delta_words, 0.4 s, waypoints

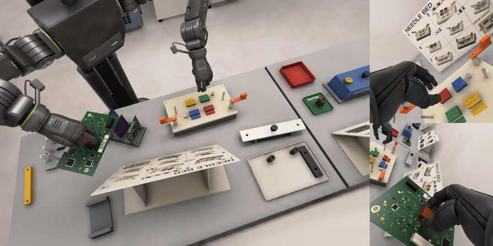R -297 461 200, -1 100 -1, 97 0 -23, 17, tips 13 23 105, 21 52 106, 6 53 105, -9 36 47, -19 35 42. L 18 602 475, 0 100 0, -30 0 95, 16, tips 13 -25 104, 20 -54 106, 6 -54 105, -8 -34 56, -18 -32 50. Base. Camera 794, -6 89 46, 100 7 0

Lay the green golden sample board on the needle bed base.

R right 62 away 150 tipaway 1 cw 14 close 15t502515496i498492497m499495498r500500500l500500500 L right 0t500500500i500500500m500500500r500500500l500500500 B500500500
